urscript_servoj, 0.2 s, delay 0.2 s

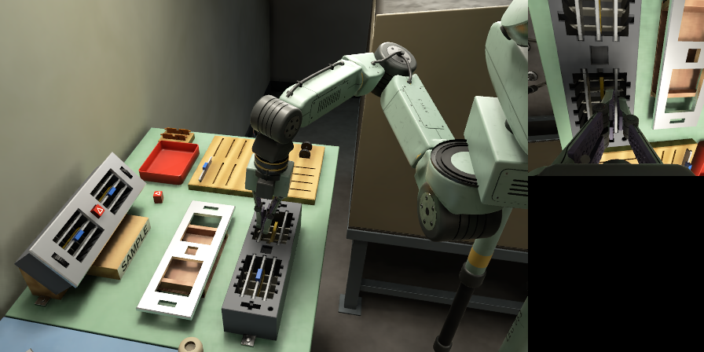R joints 72 107 -72 131 109 -89 -28, 583 -12 60, 11 0 -99, 99 0 11, 3. Torso joints 584. Base. Camera 428 666 706, 18 -78 -61, -98 -21 -2
servoj([1.2631, 1.8617, -1.2492, 2.2935, 1.9075, -1.5552, -0.4840])
rq_move(249)
set_torso([0.584])
set_base([0.000, 0.000, 0.0000])

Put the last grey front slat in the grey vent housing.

servoj([1.2647, 1.8622, -1.2458, 2.2984, 1.9101, -1.5559, -0.4802])
rq_move(217)
